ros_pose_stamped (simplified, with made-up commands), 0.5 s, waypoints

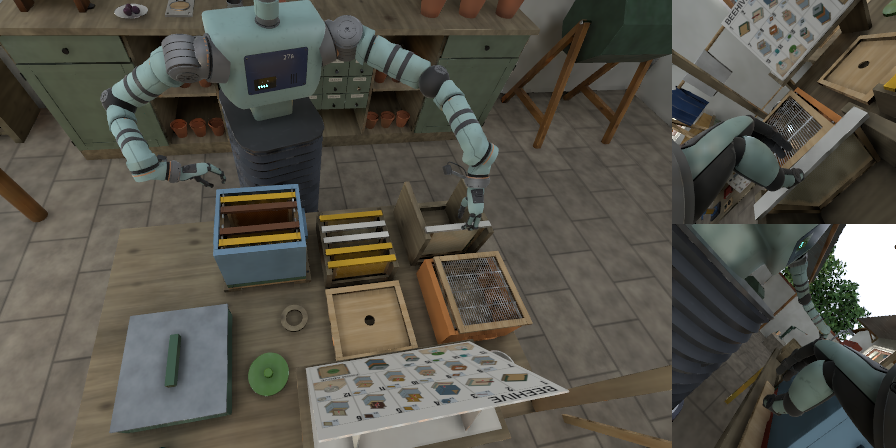R 223 -261 168, 8 47 -88, 15 87 48, 30, tips 12 17 105, 18 60 105, 4 60 106. L 665 372 214, 0 0 -100, -97 26 0, 26, tips 13 -20 105, 18 -59 105, 4 -58 105. Base. Camera 995 -264 985, -49 29 -82, 41 91 8
right_pose: {position: {x: 0.2234, y: -0.2614, z: 0.1678}, orientation: {x: 0.083, y: 0.966, z: 0.245, w: 0.020}}
right_gripper: {position: 0.0303}
right_thumb: {thumb_x: 0.0125, thumb_y: 0.0175, thumb_z: 0.1046}
right_index: {index_x: 0.0178, index_y: 0.0602, index_z: 0.1053}
right_middle: {middle_x: 0.0037, middle_y: 0.0605, middle_z: 0.1055}
left_pose: {position: {x: 0.6655, y: 0.3718, z: 0.2138}, orientation: {x: 0.610, y: -0.793, z: 0.002, w: 0.000}}
left_gripper: {position: 0.0258}
left_thumb: {thumb_x: 0.0129, thumb_y: -0.0200, thumb_z: 0.1046}
left_index: {index_x: 0.0177, index_y: -0.0586, index_z: 0.1054}
left_middle: {middle_x: 0.0035, middle_y: -0.0583, middle_z: 0.1051}
base: {forward: 0.0000, left: 0.0000, turn_left: 0.000}

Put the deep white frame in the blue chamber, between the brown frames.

right_pose: {position: {x: 0.2234, y: -0.2614, z: 0.1677}, orientation: {x: 0.083, y: 0.966, z: 0.245, w: 0.020}}
right_gripper: {position: 0.0307}
right_thumb: {thumb_x: 0.0126, thumb_y: 0.0175, thumb_z: 0.1047}
right_index: {index_x: 0.0170, index_y: 0.0604, index_z: 0.1054}
right_middle: {middle_x: 0.0037, middle_y: 0.0609, middle_z: 0.1058}
left_pose: {position: {x: 0.6639, y: 0.3719, z: 0.1838}, orientation: {x: 0.613, y: -0.790, z: 0.000, w: 0.004}}
left_gripper: {position: 0.0254}
left_thumb: {thumb_x: 0.0128, thumb_y: -0.0201, thumb_z: 0.1046}
left_index: {index_x: 0.0177, index_y: -0.0578, index_z: 0.1054}
left_middle: {middle_x: 0.0036, middle_y: -0.0579, middle_z: 0.1051}
base: {forward: 0.0001, left: 0.0001, turn_left: 0.001}
